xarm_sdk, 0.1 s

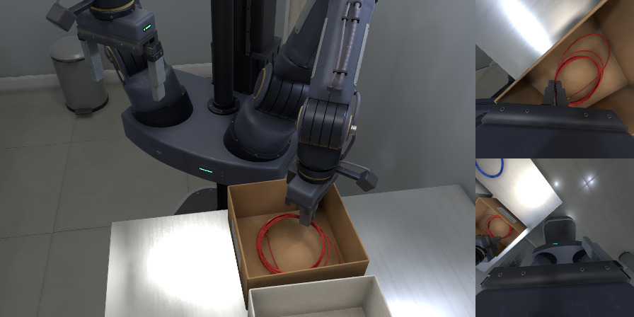R 374 47 304, 0 0 -100, 0 -100 0, 110. L 299 355 54, 0 0 -100, 99 -15 0, 3. Camera 826 470 698, -65 -32 -69, -45 89 1
right.set_servo_cartesian([374.2, 46.5, 304.4, 179.9, 0.1, 0.0])
right.set_gripper_position(850)
left.set_servo_cartesian([298.7, 354.9, 53.8, 179.9, -0.1, 81.4])
left.set_gripper_position(23)

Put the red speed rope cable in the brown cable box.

right.set_servo_cartesian([374.3, 46.6, 304.3, 180.0, 0.1, 0.0])
left.set_servo_cartesian([300.7, 354.4, 37.0, 179.8, -0.2, 81.4])
left.set_gripper_position(0)
